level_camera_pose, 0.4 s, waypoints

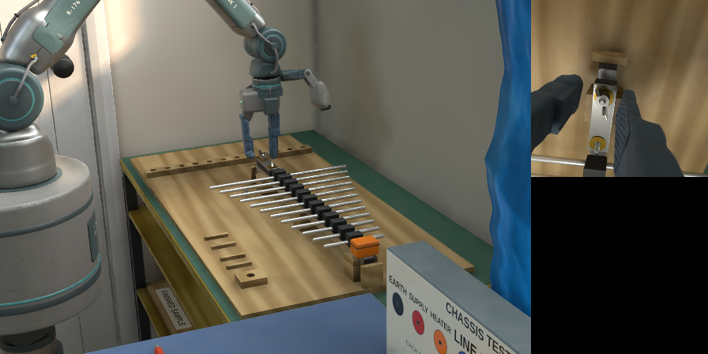R -18 613 1911, 0 100 -1, 98 0 19, 37. Base. Camera 707, -2 33 94, 100 5 0
R496653728500600499598500519037 B500500500

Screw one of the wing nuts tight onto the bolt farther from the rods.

R493653731501600499545500589037
